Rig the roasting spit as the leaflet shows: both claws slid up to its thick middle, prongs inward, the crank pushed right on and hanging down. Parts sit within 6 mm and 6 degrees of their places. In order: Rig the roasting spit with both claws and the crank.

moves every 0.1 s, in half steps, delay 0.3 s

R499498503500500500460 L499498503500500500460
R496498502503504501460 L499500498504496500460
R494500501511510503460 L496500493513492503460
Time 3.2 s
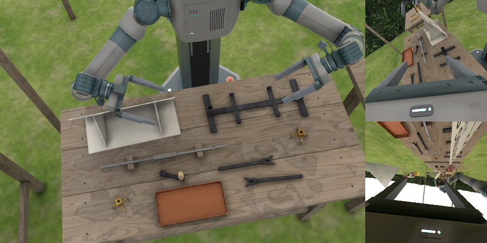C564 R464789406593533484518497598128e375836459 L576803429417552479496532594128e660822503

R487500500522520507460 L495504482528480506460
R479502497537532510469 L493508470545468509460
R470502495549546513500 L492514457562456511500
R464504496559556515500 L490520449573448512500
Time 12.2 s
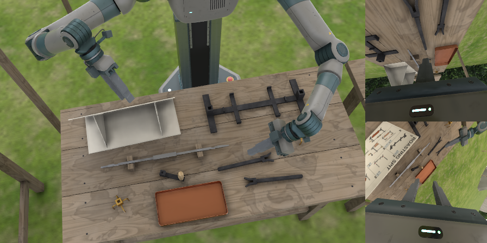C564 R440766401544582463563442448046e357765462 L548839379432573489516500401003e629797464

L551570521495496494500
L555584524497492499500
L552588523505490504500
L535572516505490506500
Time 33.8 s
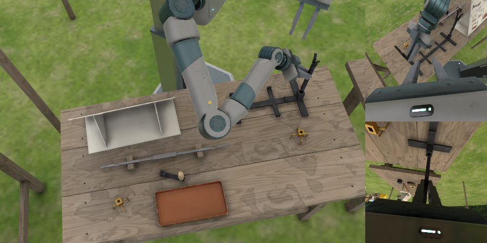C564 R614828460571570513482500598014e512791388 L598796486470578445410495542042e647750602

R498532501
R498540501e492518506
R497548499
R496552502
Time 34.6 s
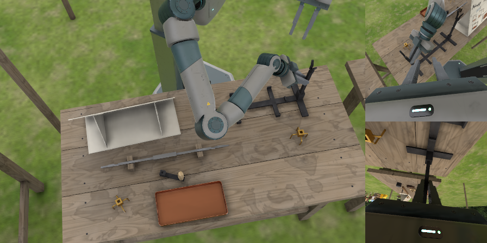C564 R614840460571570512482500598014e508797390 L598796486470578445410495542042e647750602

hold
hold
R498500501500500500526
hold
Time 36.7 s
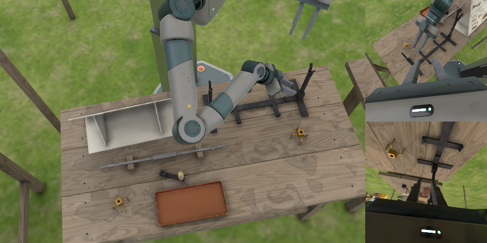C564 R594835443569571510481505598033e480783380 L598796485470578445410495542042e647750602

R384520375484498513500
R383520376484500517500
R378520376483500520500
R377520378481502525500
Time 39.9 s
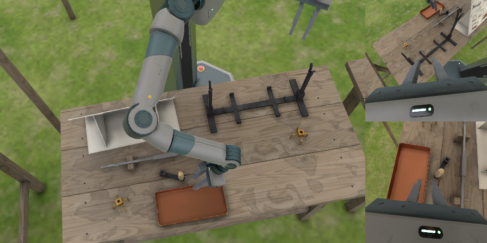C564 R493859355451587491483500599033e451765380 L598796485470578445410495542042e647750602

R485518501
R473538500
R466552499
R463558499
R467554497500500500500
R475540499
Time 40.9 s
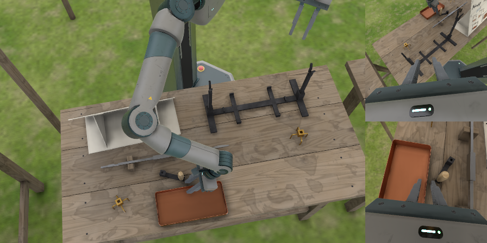C564 R486872354450586492483500599033e450768381 L598796485470578445410495542042e647750602

R499498503500500500468
hold
hold
hold
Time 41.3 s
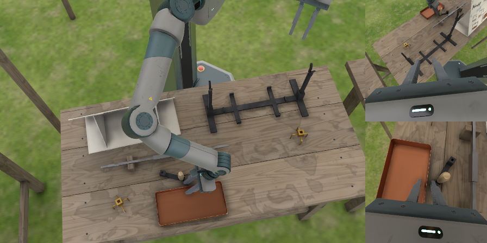C564 R485873354451586491483500599030e450768381 L598796485470578445409495542042e647750603

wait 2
R499488503
R501476502500498500500
R507454501500488500500
R518432500497472499500
R538416503496448500500
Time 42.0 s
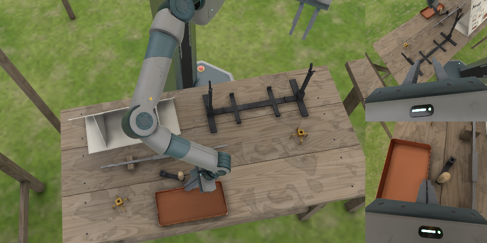C564 R485872354450586492483499599003e450767381 L598796485470578445410495542042e647750602

R559408506497428499500
R584414511498410501500
R599424514498400501500
R613436523498396501500
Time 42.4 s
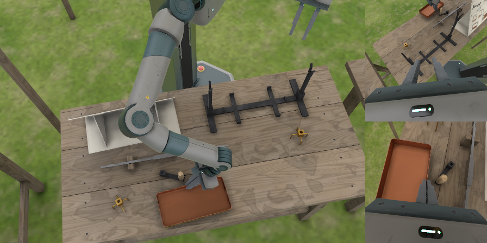C564 R489863354453587483465499594003e446763381 L598796485470578445410495542042e647750603

R619444531497394499500
R624450540497396499500
R624456549499398498500
R623462556499402498500e517496494
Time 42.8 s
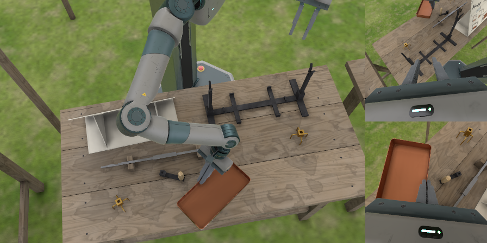C564 R504852356469586461420499560003e446762381 L598796485470578445410495542042e647750603

R622466563499404498500
R617470571498406496500
R614474579498408496500
R610480588500410496500
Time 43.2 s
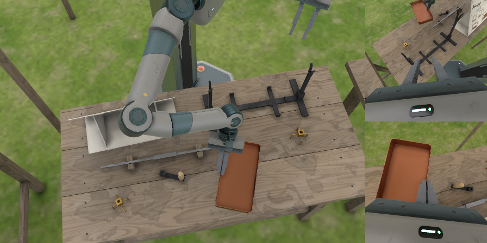C564 R524845364495587450400498506003e449761380 L598796485470578445410495542042e647750603

R605486595501412497500
R597492601501416497500
R590498607501418497500
R581504616501420497500e537512493
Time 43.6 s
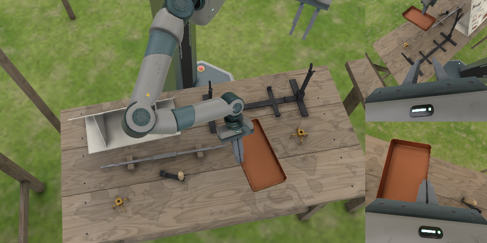C564 R543842376521586454411498455003e451762379 L598796485470578445410495542042e647750602

R573508620501422497500e542516494
R561514624501426497500e542518494
R551520627503428496500e543518496
R540530628503430496500
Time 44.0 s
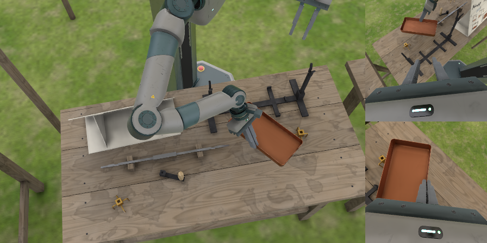C564 R557843393539586469441498420003e457764378 L598796485470578445410495542042e647750602

R529538627504432498500
R519546621504436498500
R509554610502442499500
R503558589502454499500
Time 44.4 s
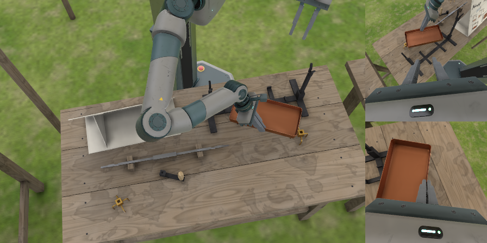C564 R566847412549586487478498402003e464768377 L598796485470578445410495542042e647750602

R498556566503466501500
R496544540504478500500
R496530522
R497516508
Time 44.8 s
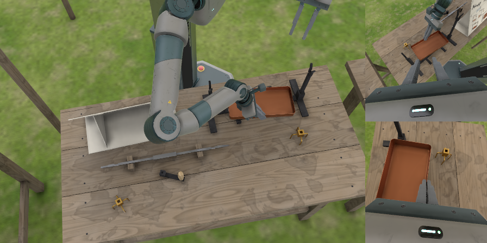C564 R568857429551586503510498400003e470774378 L598796485470578445410495542042e647750602

hold
hold
hold
hold
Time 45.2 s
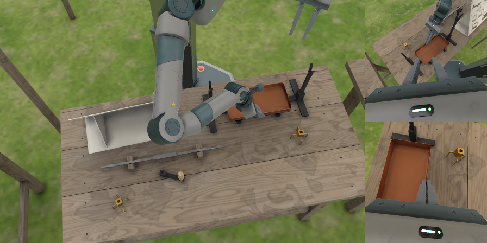C564 R568862432551586507517499401003e471776378 L598796485470578445410495542042e647750602

R497494504
R496494505504500500500
R496496506
R496496509
R497498511
R497496513504498500500
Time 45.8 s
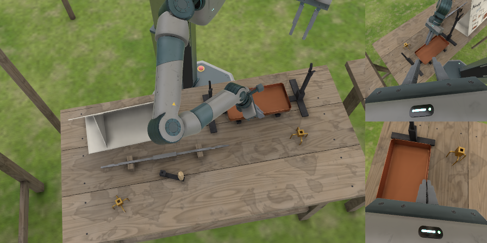C564 R568863432550586508517499401003e470776378 L598796485470578445410495542042e647750602

R497498511505498502500
R497502511
R496510509
R496518509
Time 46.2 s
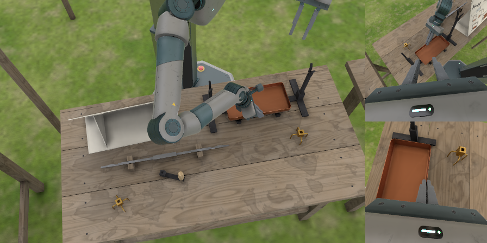C564 R568863433550586508517500401003e471776378 L598796485470578445410495542042e647750602

R496526506
R496530506
R497526504
R497518504e513506503
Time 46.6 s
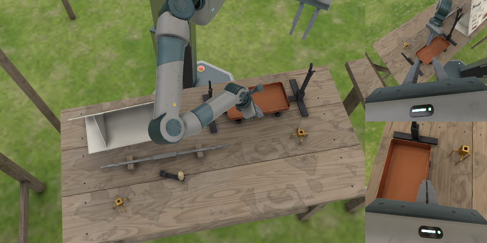C564 R567865434550586510517501402003e471778379 L598796485470578445410495542042e647750602

hold
hold
R499496503
hold
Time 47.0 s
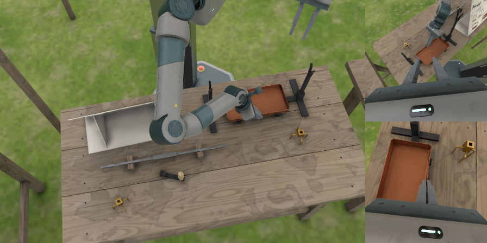C564 R567870435550586510517501402003e472780379 L598796485470578445410495542042e647750602

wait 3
R497496504
hold
hold
R497500504500500500519
hold
hold
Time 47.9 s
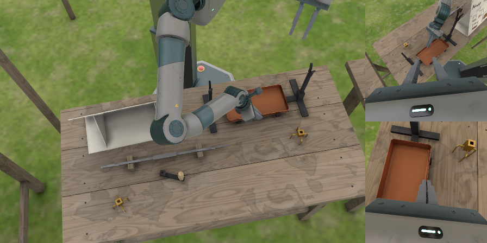C564 R567870435550586510517501402003e473780379 L598796485470578445410495542042e647750602

hold
hold
R496498502
R496494502
R492488502
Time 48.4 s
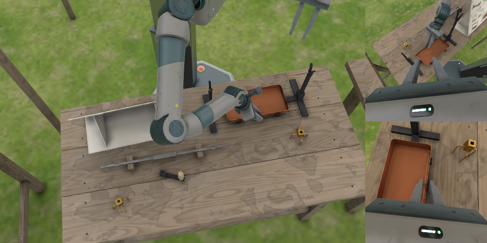C564 R567870435550586510517501402022e473780379 L598796485470578445410495542042e647750602

R486474498
R476456497
R478442491505502497500
R490434485512504494500
R519436472520510490530
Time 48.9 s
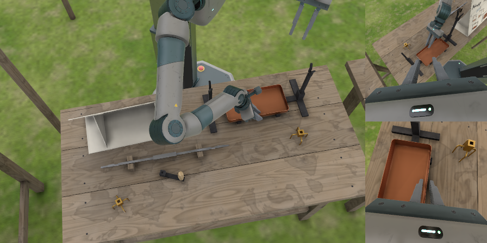C564 R566868435550586510517501402022e470778379 L598796485470578445410495542042e647750602

R557444457526514485500
R587452442524516481500
R609456428517514480500e530484493
R618458419503510483500e552488492
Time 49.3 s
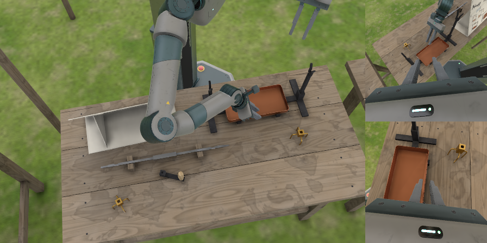C564 R565859432553584514514507401052e463771378 L598796485470578445410495542042e647750602

R617458418488506486500e565492491
R605466424478504489500e569498494
R590476438476502492500
R566490457479500495500
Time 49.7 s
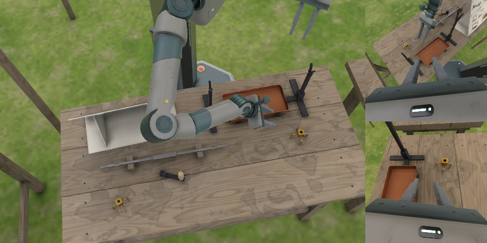C564 R582852420562577517509514401052e469769377 L598796485470578445409495542042e647750602

R544500475485500497500
R521504489
hold
R503500501
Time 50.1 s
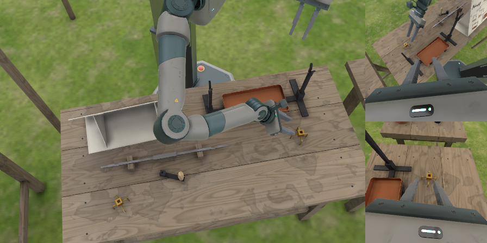C564 R597849410565576507508503400052e478769376 L598796485470578445410495542042e647750602

hold
hold
hold
hold
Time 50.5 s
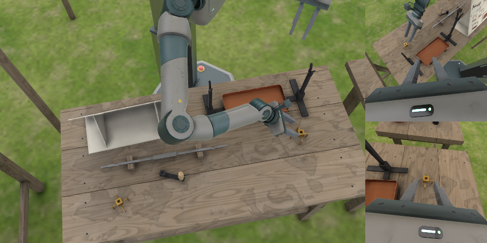C564 R599850409566575505508500400052e480770377 L598796485470578445410495542042e647750602

hold
R498496501
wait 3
R505506502
R515516503
R531534504
R544548507
R548554507
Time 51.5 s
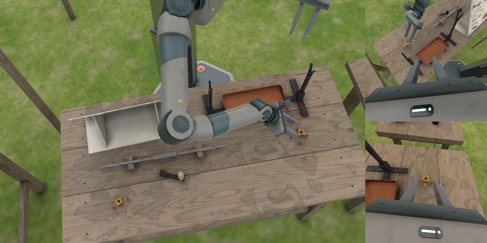C564 R599850409566575505508500400052e480771377 L598796485470578445410495542042e647750602

R544550507
R531536504
R520522503
hold
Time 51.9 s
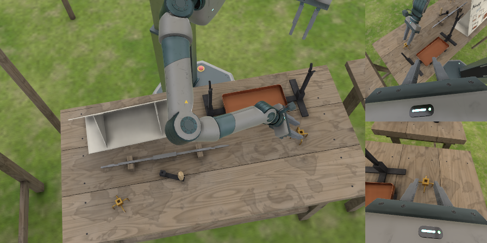C564 R606858410565575506508500400052e488776378 L598796485470578445409495542042e647750602

hold
hold
R498498501500500500460
R498498501500500500460
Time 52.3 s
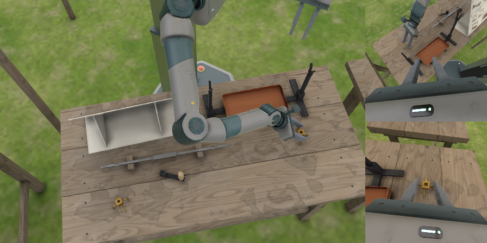C564 R610862410566575505508500400052e491778379 L598796485470578445410495542042e647750602

R499498503500500500460
R499500503498500501490
R499500503498500501490
R498500501500500500490
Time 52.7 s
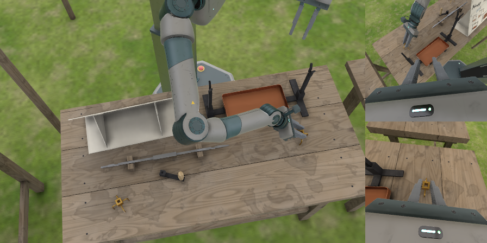C564 R610861410566575505508500400023e491778379 L598796485470578445410495542042e647750602

R498500501500500500500
hold
hold
hold
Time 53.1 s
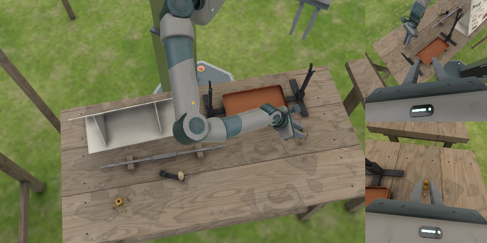C564 R610861410566575505508500400023e491778379 L598796485470578445410495542042e647750602

hold
R499490503
R498476501501502502500
R500450496506506504500
R499426485512514505500
R498406470524526508500
R496398453533538512500
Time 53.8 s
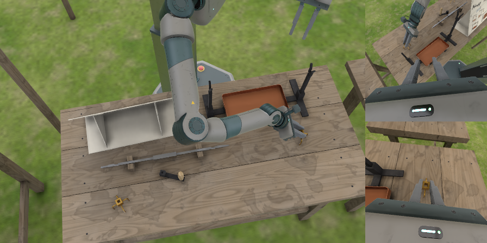C564 R610860410565576505508500400023e491777379 L598796485470578445410495542042e647750602

R494400436543546514500
R493408429544548516500
R494428440539542514500
R493446456530532510500
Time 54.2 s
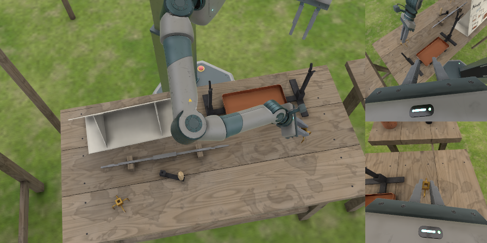C564 R609846404562578506492514401023e489768376 L598796485470578445410495542042e647750602

R497468477518520504500
R497484490508510503500
hold
R498496501
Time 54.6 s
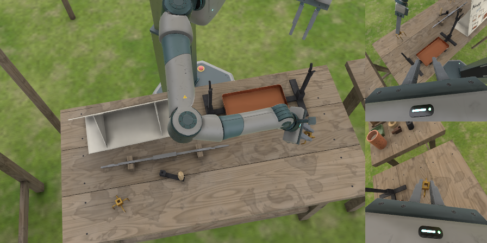C564 R608835394558581509469532410023e487763376 L598796485470578445410495542042e647750602

hold
hold
B499498498
B495493493
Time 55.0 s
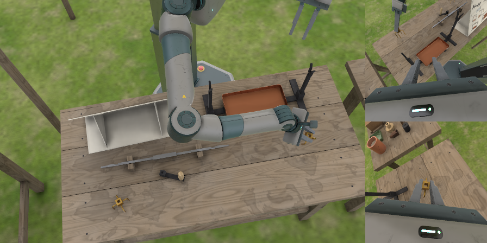C564 R608834394557581509466534412023e487762376 L598796485470578445410495542042e647750602

B489484485
B482475476
B477467468
B471460461
B467454455
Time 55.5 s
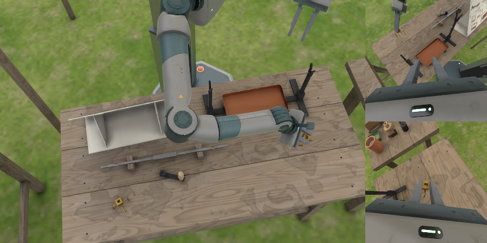C564 R601834389557582507464533413023e474762373 L594796481468577446411494545042e643750594

B463449450
B460445446
B458443443
B457442442
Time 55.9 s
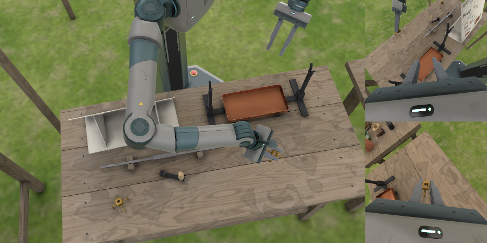C564 R562834369558581501454534418023e433762369 L566796462462578450417495555042e627750567

B456442442
B457443443
B459446445
B463449449
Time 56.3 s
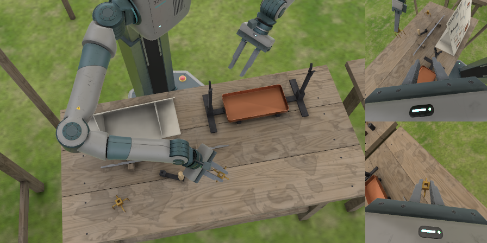C564 R506834350558581492442534426023e378762370 L524796441455578457426495567042e602750534

B467454454
B472460461
B477468468
B482475475
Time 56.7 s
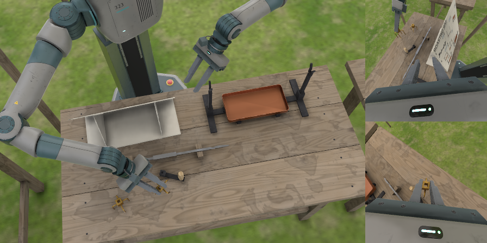C564 R452834341556581483431534436023e330762380 L483796428449578464437495578042e576750509

B488483483
B494492492
hold
hold
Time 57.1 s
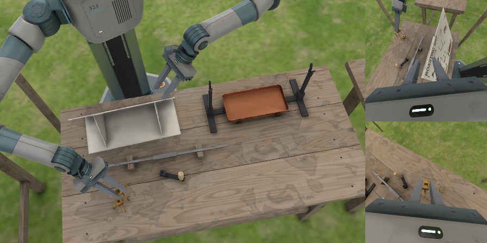C564 R420834339554581478426534442023e306762387 L459796423446578469444495583042e561750498

hold
hold
hold
hold
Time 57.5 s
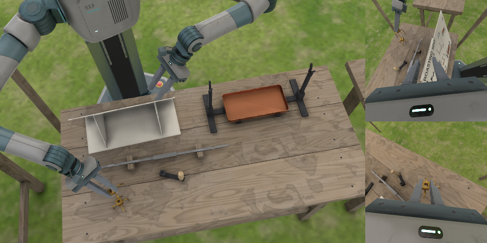C564 R419834339554582478425534443023e305762388 L458796423445578469445495583042e560750498

hold
hold
L501502488500502500500
L497506472499504498500
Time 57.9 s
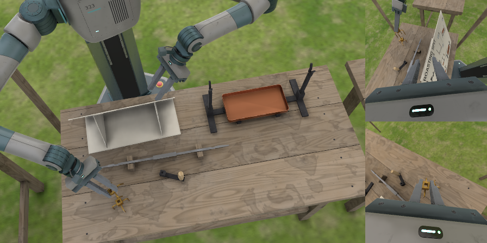C564 R417834339554581478425534443023e305762388 L457796423446578469445495583042e560750497

L493516443498508496500
L491532417499510494500
L492554396499516489500
L495574388499520485500
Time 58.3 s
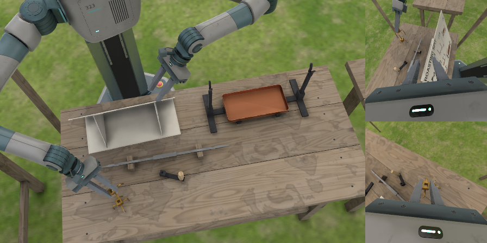C564 R418834339554581478425534443023e305762388 L457796420445578469446495584042e558750494

L498594391500524478500
L502610402501526470500e424526395
L506626419504528460500e417516394
L509638435509528451500
